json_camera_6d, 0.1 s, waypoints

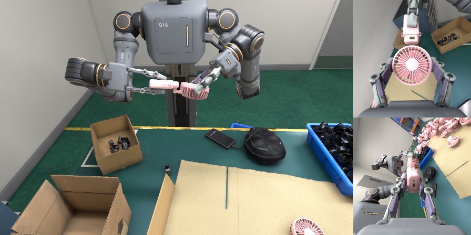R -50 -97 565, 99 14 7, -15 98 14, 26. L 49 -84 581, -74 67 -1, -16 -17 97, 84. Camera 660, -5 -78 -62
{"right": {"position": [-0.050, -0.097, 0.565], "rotation": [0.047, 0.144, -0.988, -0.148, 0.980, 0.136], "gripper": 0.026}, "left": {"position": [0.049, -0.084, 0.581], "rotation": [-0.648, -0.725, -0.232, -0.159, -0.169, 0.973], "gripper": 0.084}}

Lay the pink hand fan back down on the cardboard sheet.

{"right": {"position": [-0.045, -0.090, 0.568], "rotation": [0.048, 0.147, -0.988, -0.200, 0.970, 0.135], "gripper": 0.014}, "left": {"position": [0.044, -0.077, 0.580], "rotation": [-0.556, -0.801, -0.219, -0.144, -0.167, 0.975], "gripper": 0.074}}
